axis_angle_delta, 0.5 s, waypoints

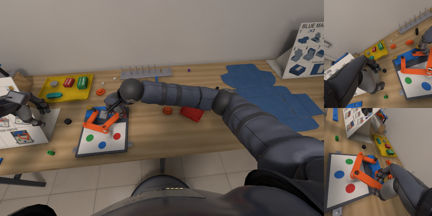R 445 142 903, -5 6 -100, 67 74 1, 19, tips 14 29 124, 24 63 125, 6 63 125, -10 43 56, -22 42 51. L 391 350 1019, 0 0 -100, -98 -18 0, 34, tips 15 -22 125, 24 -71 126, 6 -72 126, -10 -41 66, -21 -39 59. Base. Camera 121 -10 1393, 55 -8 -83, -14 -99 0

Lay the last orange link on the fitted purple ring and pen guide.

right position: -0.1 0.0 -0.3; gripper: 0.5; thumb: 0.1 1.3 -0.4; index: -0.1 -0.6 -0.2; middle: 0.0 -0.7 -0.3; ring: 0.0 -0.1 0.0; little: 0.0 0.0 0.0
left gripper: 3.5; thumb: 0.0 0.0 0.0; index: 0.0 0.0 0.0; ring: 0.0 0.0 -0.1; little: -0.1 0.0 0.0
base: 0.0 0.0 0.0
